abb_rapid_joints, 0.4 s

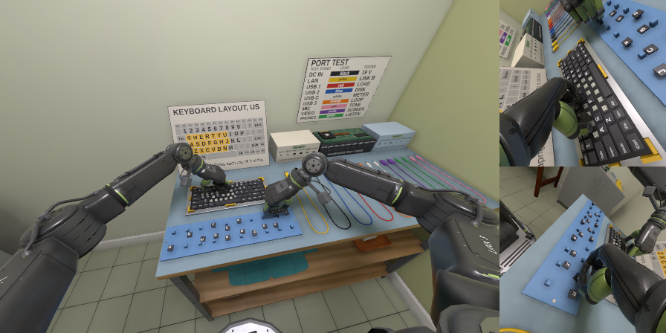R joints 62 56 -69 105 101 -65 -49, 422 -176 17, 1 -1 -100, 3 100 -1, 0, tips 18 38 104, 20 51 106, 7 44 64, -10 41 57, -21 41 52. L joints 73 17 -73 62 92 -67 -52, 574 23 8, 8 8 -99, -3 100 8, 14, tips 17 -26 106, 18 -66 106, 7 -44 74, -10 -41 66, -21 -39 60. Torso joints 362. Base. Camera 105 -19 515, 75 -16 -64, -20 -98 0
T_ROB_R: MoveAbsJ [62.1,56.4,-68.7,105.0,101.0,-65.2,-48.6], vmax, fine, tool0;
T_ROB_R: g_MoveTo 0.0;
T_ROB_R: Set_thumb [18.1,38.3,104.2];
T_ROB_R: Set_index [19.7,51.1,105.6];
T_ROB_R: Set_middle [6.7,44.4,63.5];
T_ROB_R: Set_ring [-9.5,40.9,57.4];
T_ROB_R: Set_little [-21.3,40.8,52.0];
T_ROB_L: MoveAbsJ [72.9,17.0,-73.2,61.6,91.8,-67.2,-52.2], vmax, fine, tool0;
T_ROB_L: g_MoveTo 13.8;
T_ROB_L: Set_thumb [17.1,-26.2,106.3];
T_ROB_L: Set_index [17.5,-66.4,106.1];
T_ROB_L: Set_middle [6.6,-43.7,73.8];
T_ROB_L: Set_ring [-9.8,-40.7,66.2];
T_ROB_L: Set_little [-21.5,-39.5,59.6];
Set_torso [362.2];
Set_base [0.0,0.0,0.0];

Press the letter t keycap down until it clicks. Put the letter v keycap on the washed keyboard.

T_ROB_R: MoveAbsJ [62.3,56.4,-68.6,104.9,101.2,-65.4,-48.5], vmax, fine, tool0;
T_ROB_R: Set_thumb [17.5,42.0,106.0];
T_ROB_R: Set_index [19.5,50.4,107.5];
T_ROB_R: Set_middle [5.7,44.0,74.2];
T_ROB_R: Set_ring [-9.6,40.0,66.4];
T_ROB_R: Set_little [-21.3,38.8,59.5];
T_ROB_L: MoveAbsJ [72.9,16.8,-73.3,61.0,92.1,-66.8,-52.7], vmax, fine, tool0;
T_ROB_L: g_MoveTo 15.0;
T_ROB_L: Set_thumb [17.0,-26.1,106.3];
T_ROB_L: Set_index [16.7,-68.5,108.8];
T_ROB_L: Set_middle [6.6,-44.0,73.1];
T_ROB_L: Set_ring [-9.8,-40.8,65.9];
T_ROB_L: Set_little [-21.3,-39.5,59.7];
Set_base [-0.1,-0.1,0.0];
